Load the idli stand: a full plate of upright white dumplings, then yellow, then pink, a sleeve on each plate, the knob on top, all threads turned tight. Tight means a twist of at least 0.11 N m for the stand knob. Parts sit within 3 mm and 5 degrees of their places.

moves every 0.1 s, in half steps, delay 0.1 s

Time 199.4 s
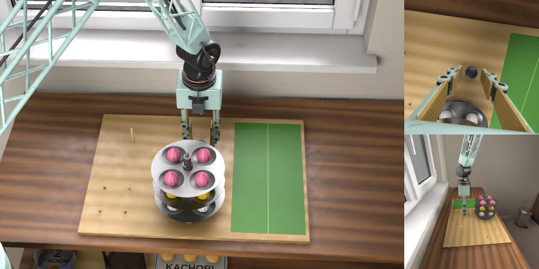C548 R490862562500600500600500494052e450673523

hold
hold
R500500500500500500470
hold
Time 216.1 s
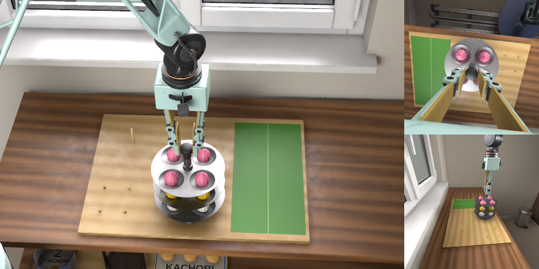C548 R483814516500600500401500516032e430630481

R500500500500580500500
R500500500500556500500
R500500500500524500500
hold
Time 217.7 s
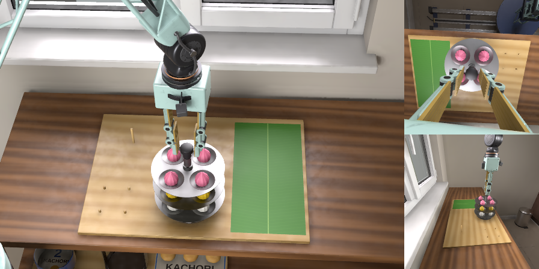C548 R483814516500600500400500506042e430630481

R500500500500420500500
R500500500500418500500
R500500500500418500500
R500500500500420500500
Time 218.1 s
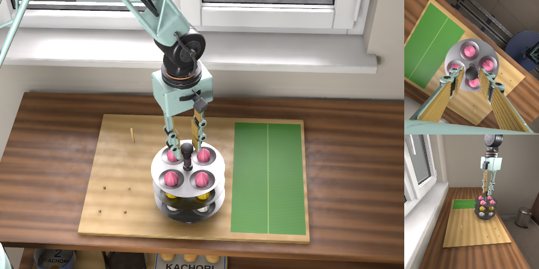C548 R483814516500600500415500447042e430630481

R500500500500420500500
R500500500500420500500
R500500500500420500500
R500500500500420500500
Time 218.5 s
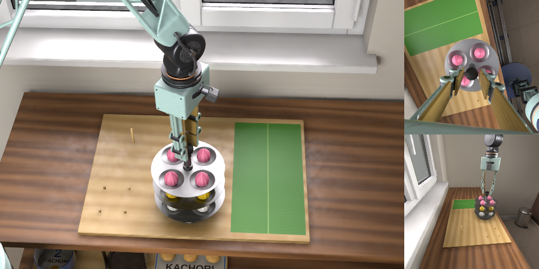C548 R483814516500600500460500408042e430630481

R500500500500420500500
R498500499500420500500
R500500500500418500500
R500500500500418500500
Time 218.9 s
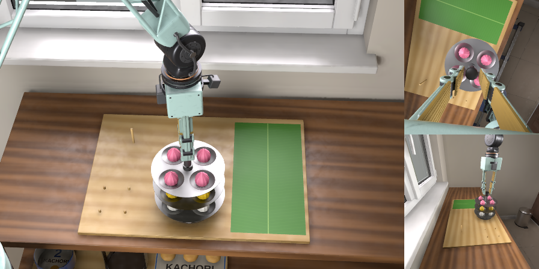C548 R483814516500600500520500402042e430630481

R500500500500420500500
R500500500498420499500
R500500500498420499500
R500500500500418500500
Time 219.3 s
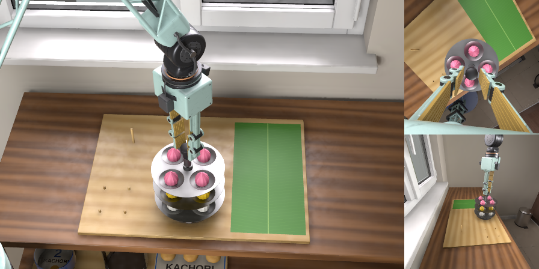C548 R483814516500600500573500432042e430630481

R501500498500420500500
R500500500500420500500
R499500502500418500500
R500500500500418500500
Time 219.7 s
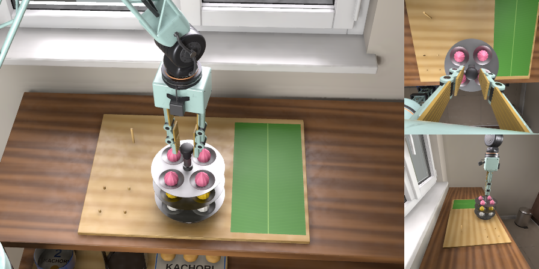C548 R483814516500600500599500486042e430630481

R500500500500420500500
R500500500500420500500
R500500500500420500500
R500500500500420500500
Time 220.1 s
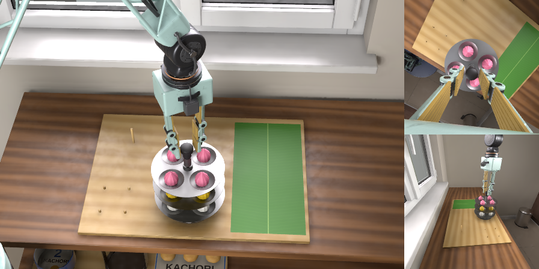C548 R483814516500600500589500546042e430630481

R500500500500420500500
R500500500500420500500
R500500500500418500500
R500500500500418500500
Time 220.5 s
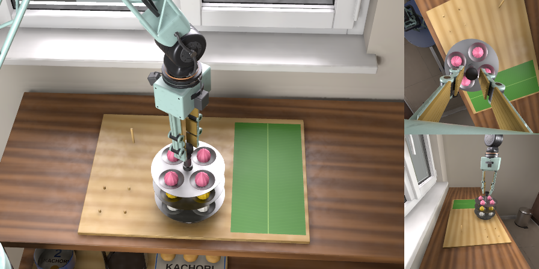C548 R483814516500600500546500589042e430630481

R500500500500420500500
R500500500500420500500
R500500500500420500500
R500500500500434500500
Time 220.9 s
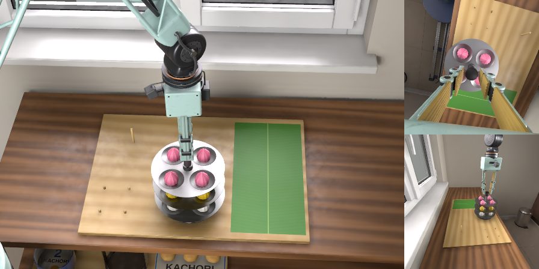C548 R483814516500600500487500599042e430630481

R500500500500466500500
hold
hold
R500500500500502500480
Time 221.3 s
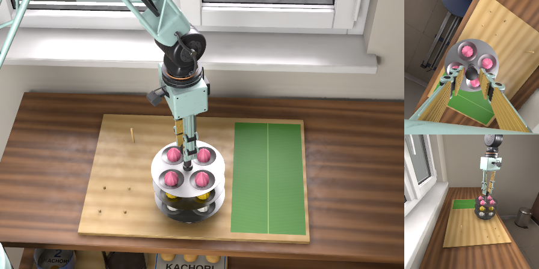C548 R483814516500600500465500594042e430630481

hold
hold
hold
hold
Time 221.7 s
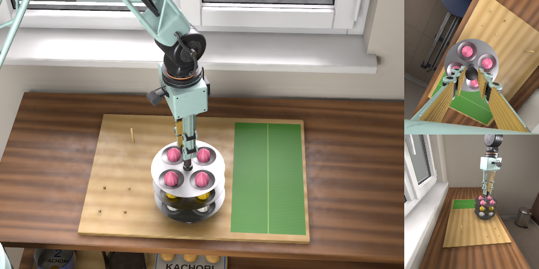C548 R483814516500600500465500594033e430630481

hold
R500500500500516500500
R500500500500548500500
R500500500500572500500
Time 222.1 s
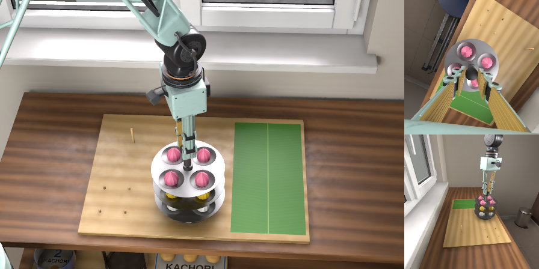C548 R483814516500600500474500597032e430630481

R500500500500580500500
R500500500500580500500
R500500500500580500500
R501500498500582500500
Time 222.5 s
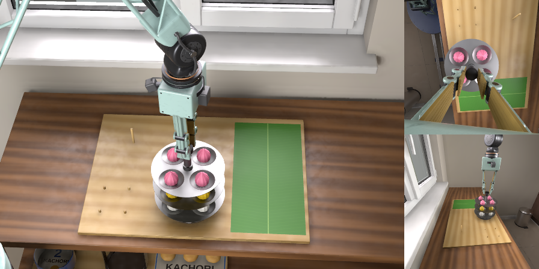C548 R483814516500600500533500594032e430630481

R501500498500582500500
R500500500500580500500
R500500500500580500500
R501500498500580500500
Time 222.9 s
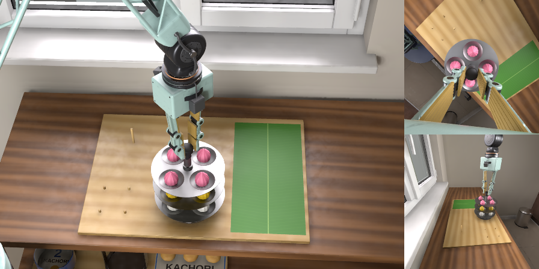C548 R483814516500600500581500558032e431630481

R501500498500582500500
R501500498500582500500
R500500500500580500500
R498500499500580500500
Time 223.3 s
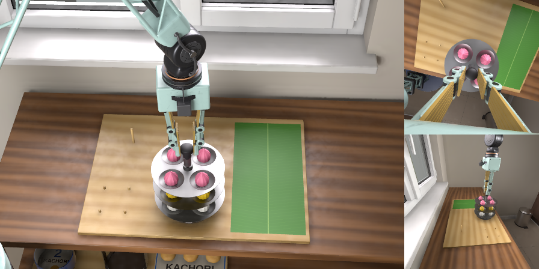C548 R483814516500600500600500500032e431630481

R498500499500580500500
R500500497500580500500
R500500497500580500500
R498500499499580502500
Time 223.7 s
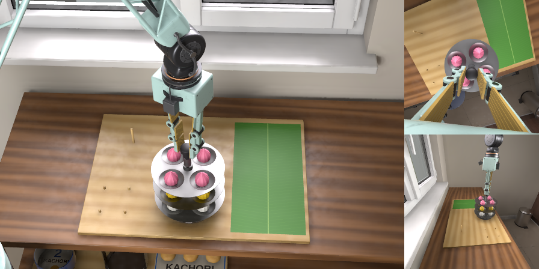C548 R483814516500600500582500443032e430630481

R498500499499582502500
R498500499500582500500
R498500499500580500500
R498500499500580500500
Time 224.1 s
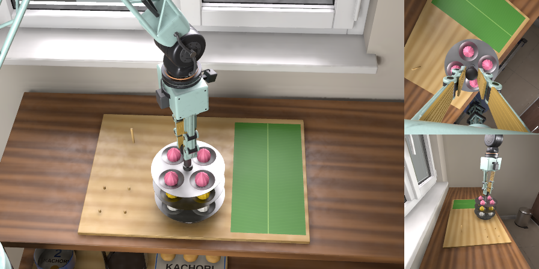C548 R483814516501600500534500406032e430630481

R498500499502582501500
R498500499502580501500
R498500499502580501500
R500500500502582501500
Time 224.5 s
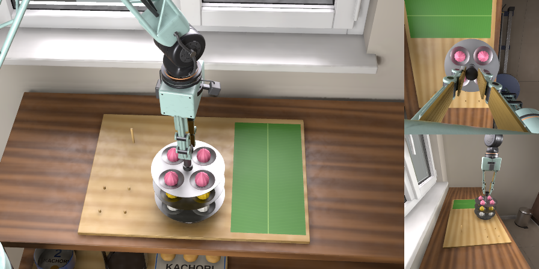C548 R483814516500600500474500403032e430630481

R500500500502580501500
R500500500502580501500
R500500500500580500500
R500500500500582500500
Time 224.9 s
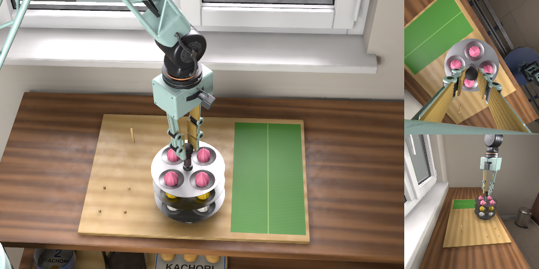C548 R483814516500600500423500436032e431630481

R500500500500582500500
R500500500500580500500
R500500500500580500500
R500500500500580500500
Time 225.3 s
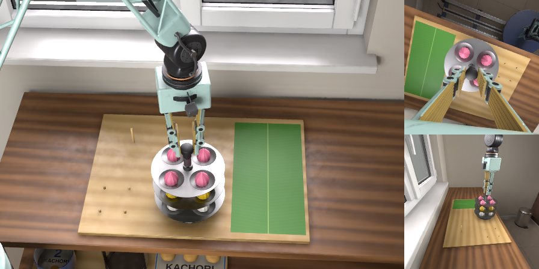C548 R483814516500600500400500492032e431630481

R500500500500580500500
R500500500500580500500
R500500500500580500500
R500500500500560500500
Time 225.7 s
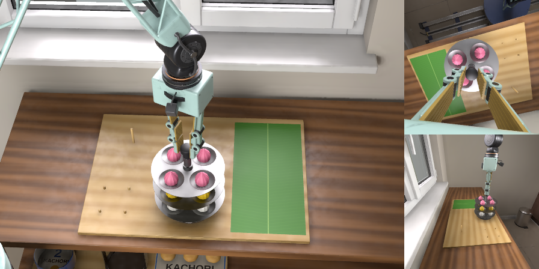C548 R483814516500600500414500551032e431630481

R500500500500526500500
R500500500500506500500
hold
R500500500500500500510
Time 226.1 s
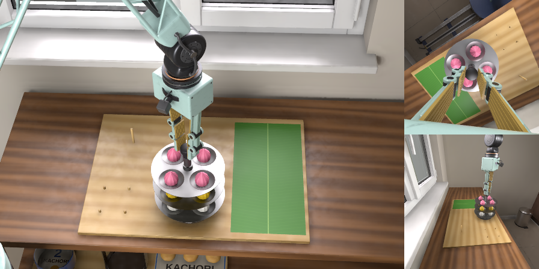C548 R483814516500600500425500567032e431630481

hold
hold
hold
hold
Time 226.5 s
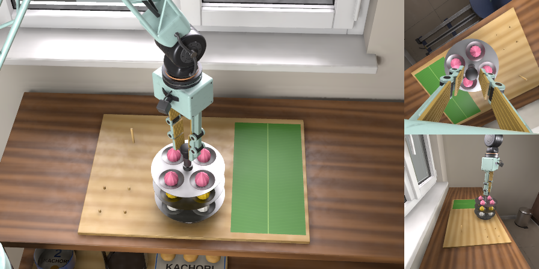C548 R483814516500600500425500567042e431630481

R500500500500478500500
R500500500500446500500
R500500500500424500500
R500500500500418500500
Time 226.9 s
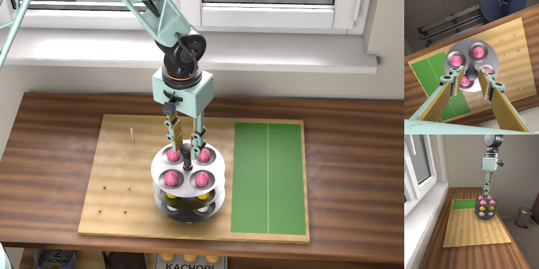C548 R483814516500600500411500545042e431630481

R500500500500420500500
R500500500500420500500
R500500500500420500500
R500500500500418500500
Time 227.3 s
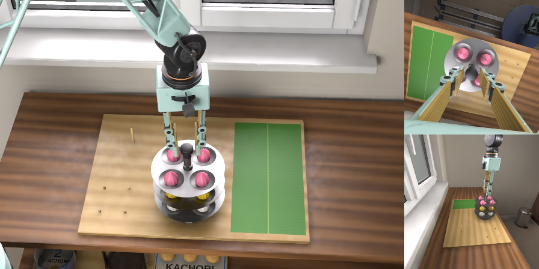C548 R483814516500600500401500485042e431630481

R500500500500420500500
R500500500500420500500
R500500500500420500500
R500500500500420500500
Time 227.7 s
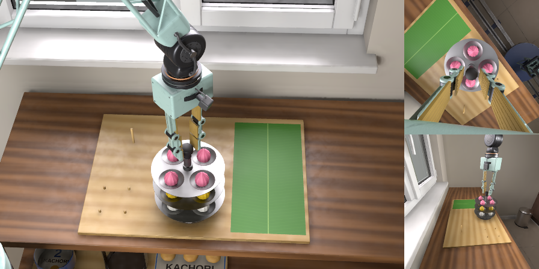C548 R483814516500600500428500431042e431630481

R500500500500420500500
R500500500500418500500
R500500500500418500500
R500500500500420500500
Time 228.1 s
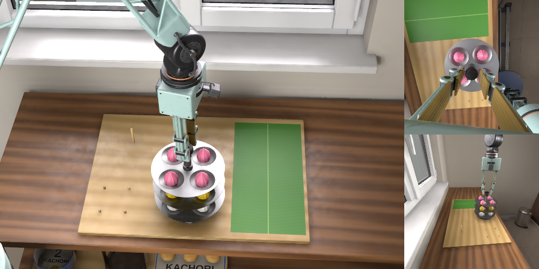C548 R483814516500600500481500402042e431630481

R500500500500420500500
R500500500500420500500
R500500500500420500500
R500500500500420500500
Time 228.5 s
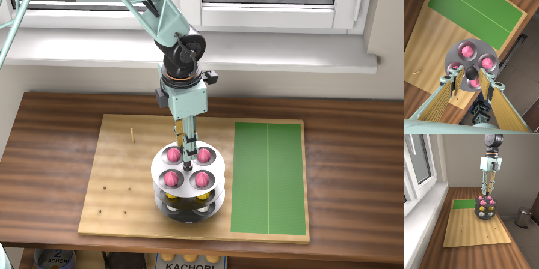C548 R483814516500600500541500409042e431630481

R500500500500420500500
R500500500500420500500
R500500500500418500500
R500500500500418500500
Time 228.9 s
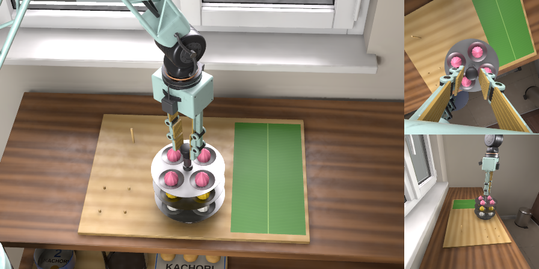C548 R483814516500600500586500449042e431630481

R500500500500420500500
R500500500500420500500
R500500500500420500500
R500500500500420500500
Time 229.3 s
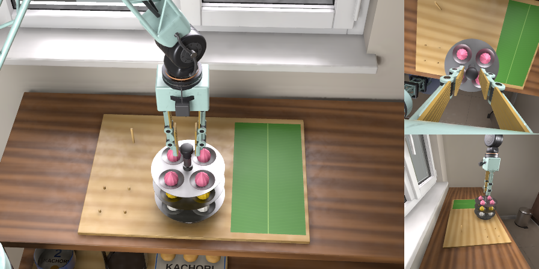C548 R483814516500600500600500507042e431630481

R500500500500418500500
R500500500500418500500
R500500500500420500500
R500500500501420498500
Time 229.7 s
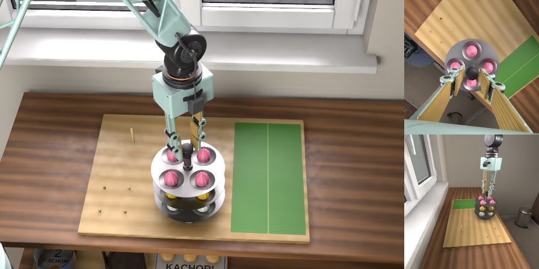C548 R483814516500600500577500564042e431630481

R500500500501420498500
R500500500500418500500
R500500500500420500500
R500500500500420500500
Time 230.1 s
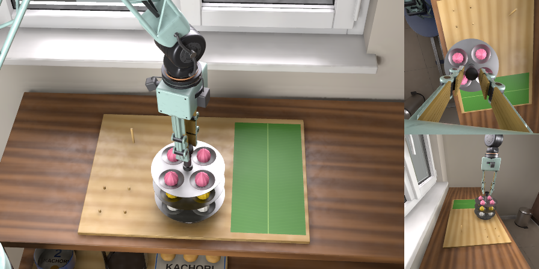C548 R483814516500600500526500597042e431630481

R500500500500420500500
R500500500500422500500
R500500500500446500500
hold
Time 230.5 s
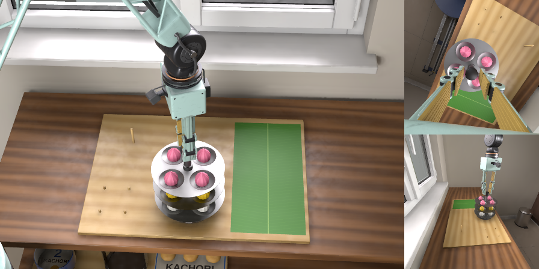C548 R483814516500600500469500595042e431630481

hold
R500500500500500500480
hold
hold
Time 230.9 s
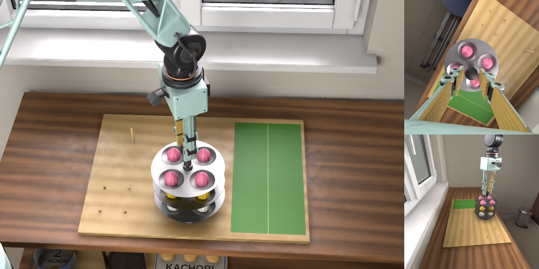C548 R483814516500600500465500594035e431630481

hold
R500500500500504500500
R500500500500528500500
R500500500500560500500
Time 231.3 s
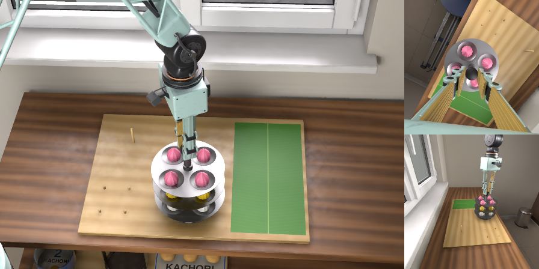C548 R483814516500600500468500595032e431630481

R500500500500578500500
R500500500500580500500
R500500500500580500500
R500500500500582500500
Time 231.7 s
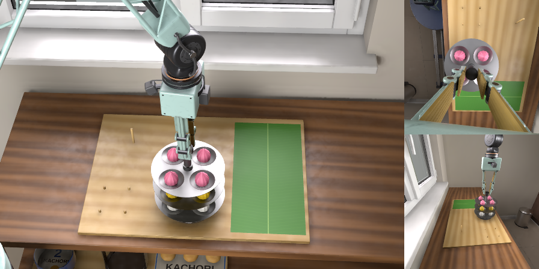C548 R483814516500600500524500597032e431630481

R500500500500582500500
R500500500500580500500
R500500500500580500500
R500500500500580500500
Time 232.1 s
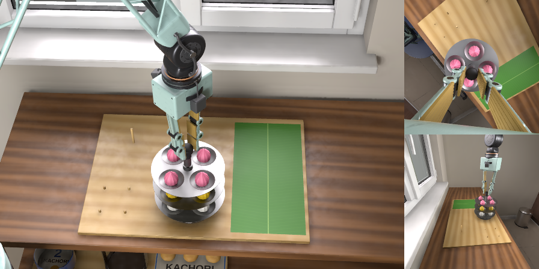C548 R483814516500600500576500565032e431630481

R500500500500580500500
R500500500500582500500
R500500500500582500500
R500500500500580500500
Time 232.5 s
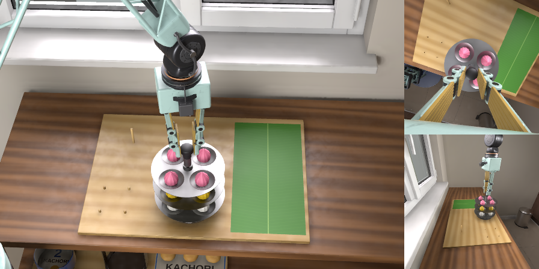C548 R483815516500600500600500509032e431630481

R500500500500580500500
R500500500500580500500
R500500500500580500500
R500500500500580500500
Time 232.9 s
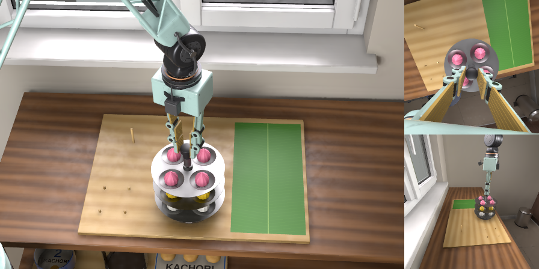C548 R483815516500600500587500451032e431630481

R500500500500580500500
R500500500500582500500
R500500500500582500500
R500500500500580500500
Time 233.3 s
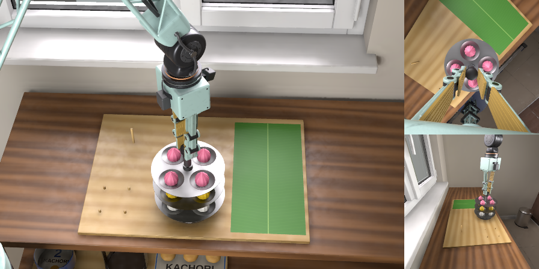C548 R483815516500600500542500409032e431630481

R500500500500580500500
R500500500500580500500
R500500500500580500500
R500500500500580500500
